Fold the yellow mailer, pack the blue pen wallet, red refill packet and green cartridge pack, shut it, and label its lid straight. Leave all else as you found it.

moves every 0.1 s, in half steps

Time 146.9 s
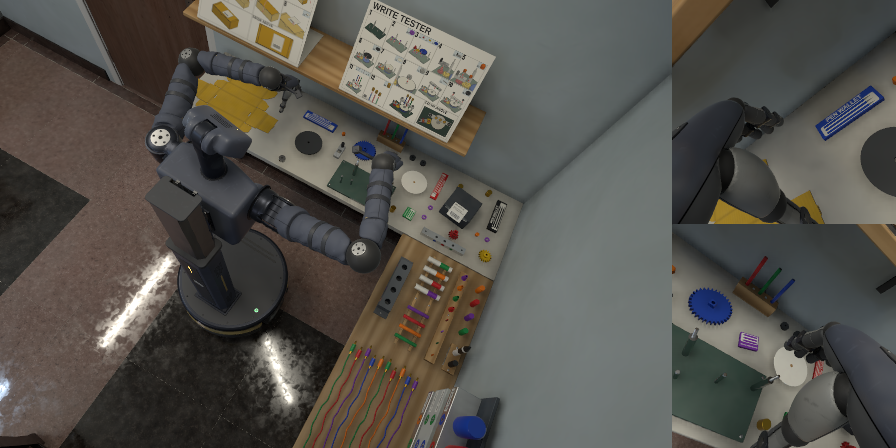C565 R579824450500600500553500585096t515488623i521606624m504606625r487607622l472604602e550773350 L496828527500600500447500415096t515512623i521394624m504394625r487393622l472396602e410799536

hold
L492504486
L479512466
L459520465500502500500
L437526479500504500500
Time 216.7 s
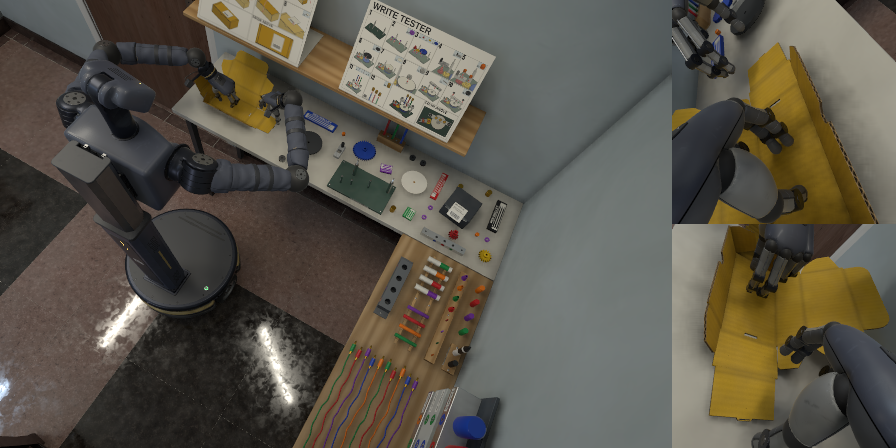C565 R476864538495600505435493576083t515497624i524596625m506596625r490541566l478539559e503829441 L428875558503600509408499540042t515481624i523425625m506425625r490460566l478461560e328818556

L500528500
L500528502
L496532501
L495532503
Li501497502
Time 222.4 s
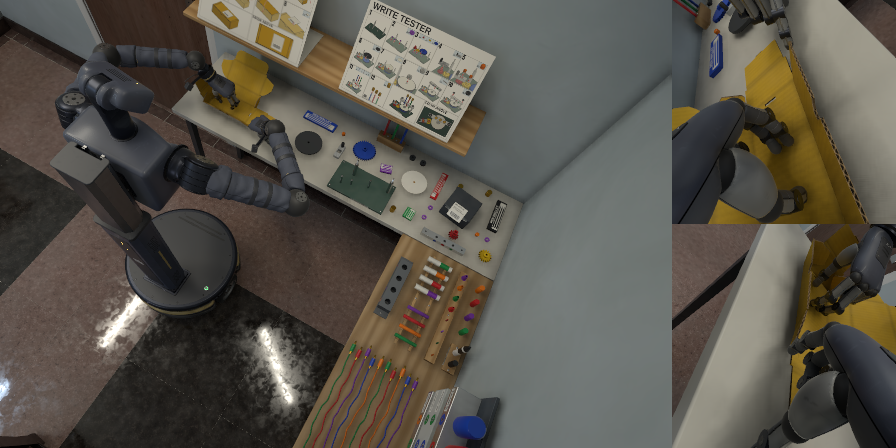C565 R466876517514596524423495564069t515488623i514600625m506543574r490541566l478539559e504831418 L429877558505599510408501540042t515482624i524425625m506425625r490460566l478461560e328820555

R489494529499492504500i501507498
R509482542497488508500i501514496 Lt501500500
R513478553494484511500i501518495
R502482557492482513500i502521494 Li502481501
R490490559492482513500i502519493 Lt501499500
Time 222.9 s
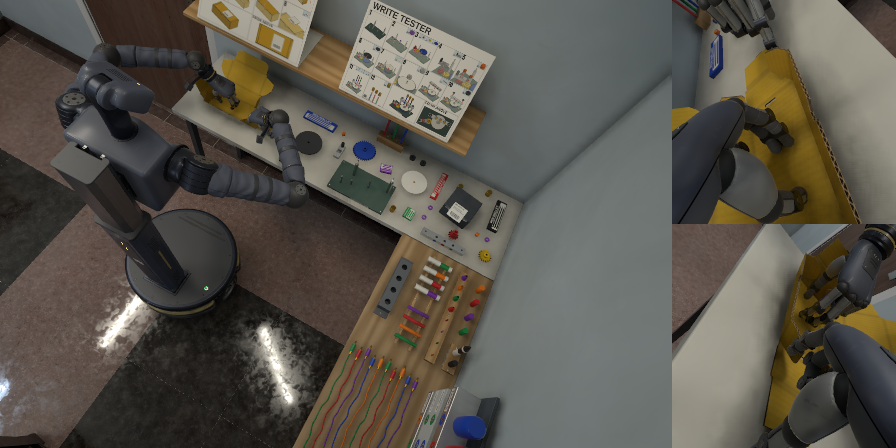C565 R466873525506597523418492556070t515488623i515602624m506543574r490541566l478539559e503833429 L429877558505599510408501540043t515483624i524426625m506425625r490460566l478461560e328820555

R483498554489480514500i501509496e485508577
R474508544485478518500i500504498
R468514531483482517500i499499501 Lt501500501
R465522514487488514500i499495502
R487514506493492507500i500492503
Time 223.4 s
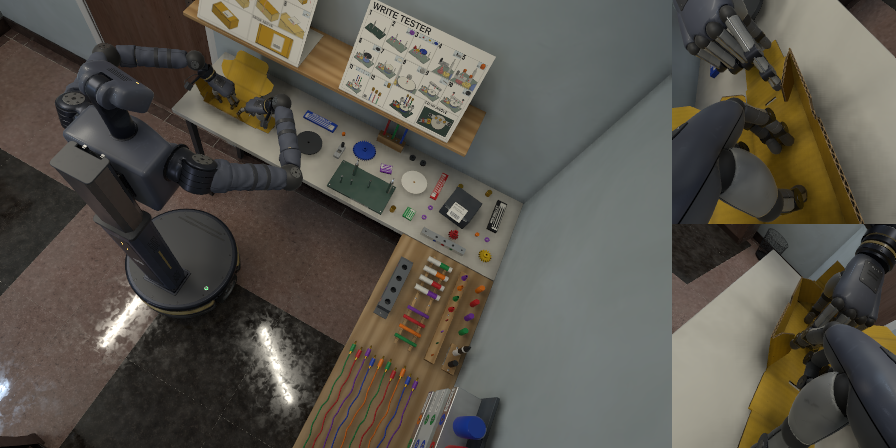C565 R457874535488599510410485542073t515488623i515609622m506543574r490541566l478539559e498836447 L428877558505599509408501540042t515481625i524424626m506425625r490460566l478461560e328820555

R522498504i500492503
R552482505496504501500i500492503 Lt501501500
R568474503492510501500i500493502
R566472505489518502500i500502500
R554476505485526506500i500506498 Li501483501
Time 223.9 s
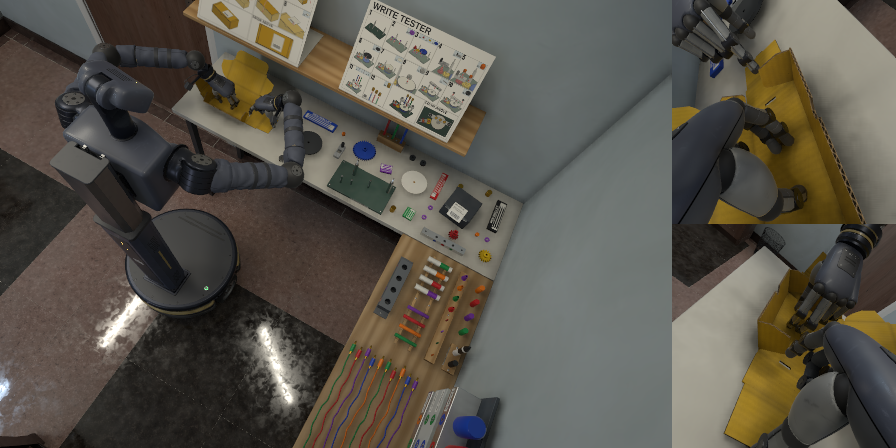C565 R467869535487599505412486546068t515488623i515598626m506543574r490541566l478539559e500833447 L428877558505599510408501540042t515481625i524424626m506425625r490460566l478461560e328820555

R538484504484532509500
R521492506484538511500i500502499 Li501483500
R509498508483544515500 L500534500
R505498507483550519500
R505498507480552521500e511494471 Lt502501500
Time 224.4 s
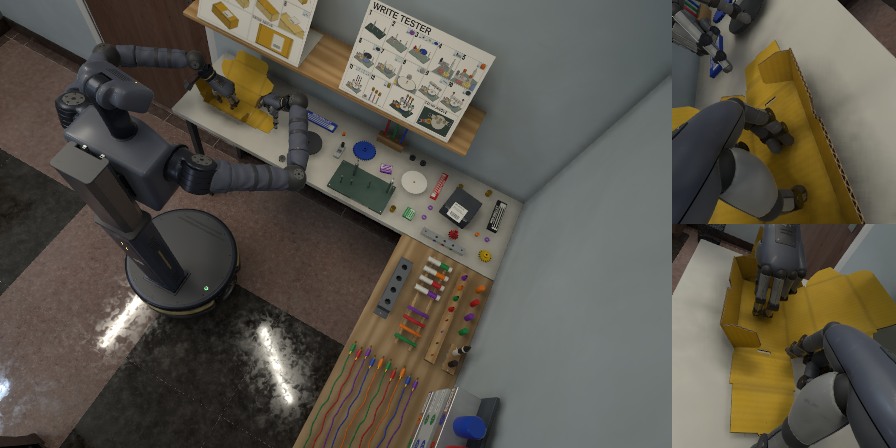C565 R472865536474596497440486579070t515488623i515601625m506543574r490541566l478539559e502831442 L428877558505599510408501540042t515481625i524424625m506425625r490460566l478461560e328820555

R505500505480552521500
R505500507483550519500
R503504507484546520500
R503508507488546522500
R501512508491550527500
